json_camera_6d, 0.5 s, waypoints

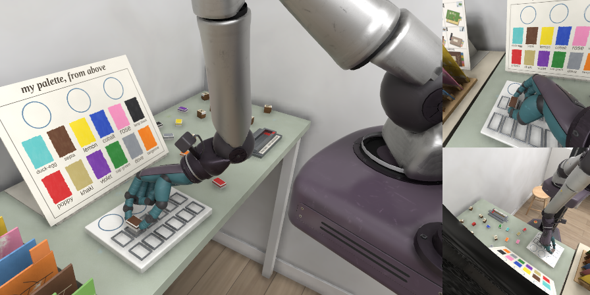R -161 136 643, -42 91 -6, -81 -34 48, 13, tips 15 27 124, 15 67 125, 6 45 63, -10 43 56, -22 42 51. Base. Camera 496, 6 -86 -50
{"arm": {"position": [-0.161, 0.136, 0.643], "rotation": [-0.416, -0.252, -0.874, -0.808, -0.340, 0.482], "gripper": 0.013, "thumb": [0.015, 0.027, 0.124], "index": [0.015, 0.067, 0.125], "middle": [0.006, 0.045, 0.063], "ring": [-0.010, 0.043, 0.056], "little": [-0.022, 0.042, 0.051]}, "base": [0.000, 0.000, 0.000]}

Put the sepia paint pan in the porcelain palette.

{"arm": {"position": [-0.162, 0.145, 0.649], "rotation": [-0.419, -0.253, -0.872, -0.804, -0.342, 0.486], "gripper": 0.000, "thumb": [0.015, 0.029, 0.123], "index": [0.015, 0.065, 0.124], "middle": [0.006, 0.045, 0.063], "ring": [-0.010, 0.043, 0.056], "little": [-0.022, 0.042, 0.051]}, "base": [0.000, 0.000, 0.000]}
